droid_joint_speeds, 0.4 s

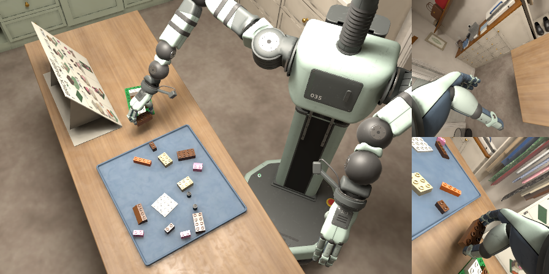R joints 65 120 70 107 11 8 -78, 236 -603 82, 0 0 -100, 87 -48 0, 57, tips 13 6 105, 20 76 105, 5 76 105, -9 36 47. L joints 152 4 31 94 32 -22 -2, 571 92 390, 0 0 -100, -100 0 0, 81, tips 13 10 103, 18 -89 104, 3 -89 105, -11 -90 102. Torso joints 794. Base. Camera 996 -12 1280, -53 -23 -82, -41 91 0

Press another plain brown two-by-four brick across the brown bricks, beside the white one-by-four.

[0.09, 0.19, -0.30, -0.35, -0.09, -0.05, 0.35, 0.47, 0.000, 0.000, 0.000, 0.000, 0.000, 0.000, 0.000, 0.000, 0.000, 0.000, 0.000, 0.000, 0.00, 0.00, 0.00, -0.01, 0.00, 0.00, 0.00, 0.00, 0.000, 0.000, 0.000, 0.000, 0.000, 0.000, 0.000, 0.000, 0.000, 0.000, 0.000, 0.000, 0.000, 0.000, 0.000, 0.000]
